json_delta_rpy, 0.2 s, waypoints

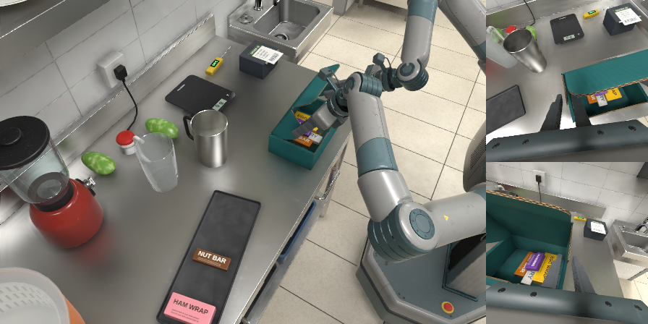R 607 16 134, 83 -4 -55, -3 -100 4, 26. L 633 239 154, 52 -9 -85, -24 -97 -5, 23. Base. Camera 460 981 968, 27 -55 -79, -91 -42 -1

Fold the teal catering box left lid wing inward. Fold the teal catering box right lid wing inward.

{"right": {"position": {"x": -0.7, "y": -0.6, "z": 4.6}, "rotation": {"roll": 0.1, "pitch": 0.0, "yaw": 0.6}}, "left": {"position": {"x": 4.2, "y": -0.6, "z": -0.7}, "rotation": {"roll": 0.0, "pitch": -0.3, "yaw": 0.0}}, "base": {"forward": -0.1, "left": -0.1, "turn_left": 0.0}}
